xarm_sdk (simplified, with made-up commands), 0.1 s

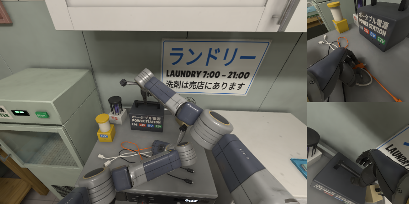R 760 -14 1045, 15 -2 -99, 98 -12 15, 51, tips 15 14 124, 21 80 125, 4 80 125, -12 81 122, -28 83 110. L 547 -86 869, 44 -20 -87, -41 -91 0, 2, tips 18 -34 107, 19 -57 109, 6 -46 63, -10 -43 55, -22 -42 51. Base. Camera 123 -7 1462, 82 -6 -57, -8 -100 0
right.set_servo_cartesian([760.0, -14.3, 1044.7, 171.2, -0.1, 83.0])
right.set_gripper_position(455)
right.move_thumb(15.2, 13.8, 123.9)
right.move_index(21.0, 79.8, 125.1)
right.move_middle(4.0, 80.4, 124.9)
right.move_ring(-12.5, 80.9, 121.7)
right.move_little(-27.5, 82.9, 109.5)
left.set_servo_cartesian([547.1, -86.5, 869.4, -179.8, -29.0, -24.6])
left.set_gripper_position(20)
left.move_thumb(18.1, -33.9, 106.5)
left.move_index(19.1, -56.6, 108.6)
left.move_middle(6.5, -45.7, 62.7)
left.move_ring(-9.8, -43.0, 55.5)
left.move_little(-22.1, -41.9, 50.7)
base.move(0.0, 0.0, 0.0)

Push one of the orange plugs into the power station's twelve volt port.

right.set_servo_cartesian([759.9, -13.6, 1042.3, 171.3, -0.1, 83.1])
right.set_gripper_position(458)
right.move_thumb(15.3, 13.5, 123.9)
right.move_index(21.0, 80.0, 125.1)
right.move_middle(4.1, 80.5, 124.9)
right.move_ring(-12.4, 81.1, 121.8)
right.move_little(-27.5, 83.1, 109.5)
left.set_servo_cartesian([546.9, -86.3, 869.7, -179.8, -29.0, -24.6])
left.set_gripper_position(0)
left.move_thumb(18.6, -42.0, 102.6)
left.move_index(20.4, -47.6, 103.6)
left.move_middle(6.5, -45.6, 62.8)
left.move_ring(-9.9, -43.3, 55.4)
left.move_little(-21.6, -41.5, 50.9)
base.move(-0.1, 0.1, 0.0)
